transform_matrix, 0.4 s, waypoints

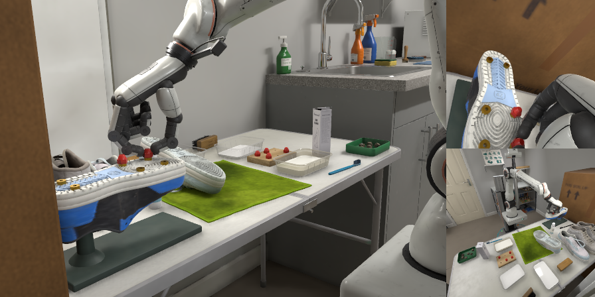R 550 271 856, 0 3 -100, 47 88 2, 2, tips 24 49 154, 26 82 157, 9 63 95, -14 58 85, -30 58 77. Base. Camera -112 767 1072, 66 -71 -24, -74 -67 -3
matrix: -0.883 0.470 0.001 0.550 0.470 0.882 0.025 0.271 0.011 0.023 -1.000 0.856; gripper: 0.002; thumb: 0.024 0.049 0.154; index: 0.026 0.082 0.157; middle: 0.009 0.063 0.095; ring: -0.014 0.058 0.085; little: -0.030 0.058 0.077
base: 0.000 0.000 0.000

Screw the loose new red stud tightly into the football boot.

matrix: -0.620 0.784 0.023 0.548 0.785 0.620 0.016 0.269 -0.002 0.029 -1.000 0.856; gripper: 0.000; thumb: 0.025 0.053 0.153; index: 0.027 0.077 0.155; middle: 0.009 0.063 0.097; ring: -0.014 0.058 0.086; little: -0.030 0.057 0.078
